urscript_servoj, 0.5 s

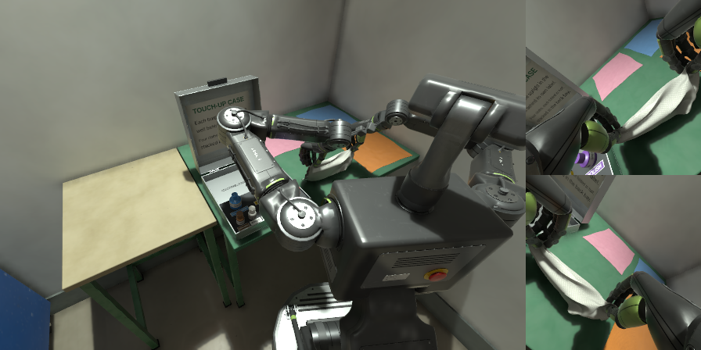R joints 85 44 -74 113 70 -72 37, 483 -92 908, 1 1 -100, 83 55 1, 0, tips 16 42 123, 22 57 126, 3 57 125, -12 52 122, -28 54 109. L joints 106 28 -95 127 69 -100 114, 405 75 908, 1 0 -100, -95 -30 -1, 0, tips 16 -43 123, 21 -57 125, 4 -56 125, -13 -52 121, -28 -54 110. Torso joints 293. Base. Camera -275 319 1497, 73 -6 -68, -9 -100 -1
servoj([1.4915, 0.7618, -1.2979, 1.9795, 1.2191, -1.2554, 0.6465]) # right
rq_move(254) # right
set_thumb([0.016, 0.042, 0.123]) # right
set_index([0.022, 0.057, 0.126]) # right
set_middle([0.003, 0.057, 0.125]) # right
set_ring([-0.012, 0.052, 0.122]) # right
set_little([-0.028, 0.054, 0.109]) # right
servoj([1.8542, 0.4829, -1.6548, 2.2182, 1.2063, -1.7460, 1.9983]) # left
rq_move(255) # left
set_thumb([0.016, -0.043, 0.123]) # left
set_index([0.021, -0.057, 0.125]) # left
set_middle([0.004, -0.056, 0.125]) # left
set_ring([-0.013, -0.052, 0.121]) # left
set_little([-0.028, -0.054, 0.110]) # left
set_torso([0.293])
set_base([0.000, 0.000, 0.0000])

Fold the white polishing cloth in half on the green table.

servoj([1.4897, 0.7026, -1.3247, 1.8839, 1.2034, -1.2228, 0.6159]) # right
rq_move(255) # right
set_thumb([0.016, 0.050, 0.120]) # right
set_index([0.021, 0.051, 0.123]) # right
set_middle([0.004, 0.056, 0.124]) # right
set_little([-0.027, 0.054, 0.109]) # right
servoj([1.8286, 0.5257, -1.6794, 2.1696, 1.1513, -1.6992, 1.9212]) # left
rq_move(254) # left
set_thumb([0.016, -0.049, 0.121]) # left
set_index([0.021, -0.051, 0.123]) # left
set_middle([0.004, -0.054, 0.124]) # left
set_torso([0.294])
set_base([0.000, 0.000, -0.0002])
